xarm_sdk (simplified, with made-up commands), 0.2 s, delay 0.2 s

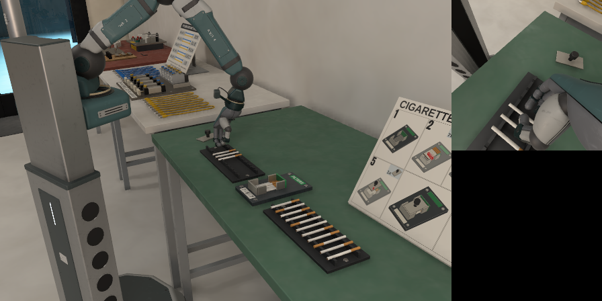R 302 -332 41, -46 -33 -82, 26 84 -48, 4, tips 18 33 107, 18 61 108, 7 43 74. Base. Camera -685 -1253 590, 68 62 -38, 66 -75 -6
arm.set_servo_cartesian([302.2, -332.4, 41.1, -149.8, -17.7, 152.7])
arm.set_gripper_position(35)
arm.move_thumb(17.5, 33.1, 106.8)
arm.move_index(18.0, 60.8, 107.8)
arm.move_middle(6.7, 43.3, 73.6)
base.move(0.0, 0.0, 0.0)

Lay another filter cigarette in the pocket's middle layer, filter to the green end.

arm.set_servo_cartesian([301.0, -334.2, 36.7, -149.9, -17.7, 152.7])
arm.set_gripper_position(34)
arm.move_thumb(17.5, 32.6, 107.3)
arm.move_index(17.8, 60.4, 108.1)
arm.move_middle(6.6, 43.5, 73.3)
base.move(0.1, 0.0, 0.0)
